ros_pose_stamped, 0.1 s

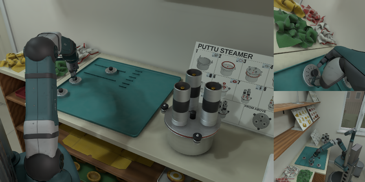R 307 580 48, 0 0 -100, 42 91 0, 20, tips 15 22 125, 15 71 125, 6 44 74. Base. Camera 60 -690 781, 35 75 -56, 90 -43 -2
pose: {position: {x: 0.3071, y: 0.5805, z: 0.0476}, orientation: {x: -0.213, y: -0.977, z: 0.000, w: 0.001}}
gripper: {position: 0.0203}
thumb: {thumb_x: 0.0147, thumb_y: 0.0222, thumb_z: 0.1246}
index: {index_x: 0.0152, index_y: 0.0713, index_z: 0.1254}
middle: {middle_x: 0.0064, middle_y: 0.0438, middle_z: 0.0742}
base: {forward: 0.0000, left: 0.0000, turn_left: 0.000}

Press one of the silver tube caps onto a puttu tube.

pose: {position: {x: 0.3071, y: 0.5807, z: 0.0364}, orientation: {x: -0.212, y: -0.977, z: -0.001, w: 0.002}}
gripper: {position: 0.0202}
thumb: {thumb_x: 0.0147, thumb_y: 0.0218, thumb_z: 0.1245}
index: {index_x: 0.0151, index_y: 0.0712, index_z: 0.1253}
middle: {middle_x: 0.0064, middle_y: 0.0439, middle_z: 0.0744}
